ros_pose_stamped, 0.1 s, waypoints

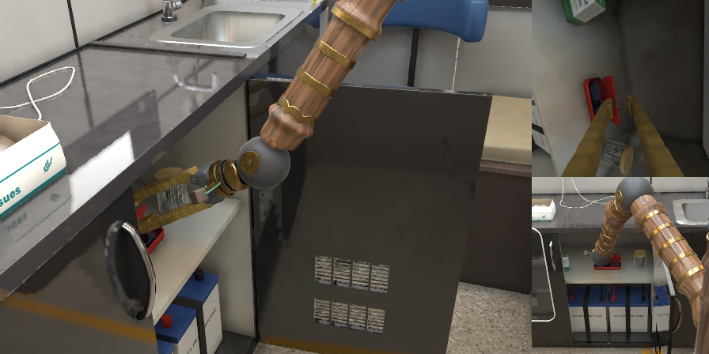R 1171 471 109, 87 0 -49, 49 0 87, 34. Camera 584 1310 730, 30 -82 -48, -94 -33 -2
pose: {position: {x: 1.1707, y: 0.4706, z: 0.1094}, orientation: {x: 0.611, y: 0.610, z: 0.356, w: 0.357}}
gripper: {position: 0.0342}

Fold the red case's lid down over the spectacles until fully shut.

pose: {position: {x: 1.1870, y: 0.4702, z: 0.1404}, orientation: {x: 0.605, y: 0.603, z: 0.366, w: 0.370}}
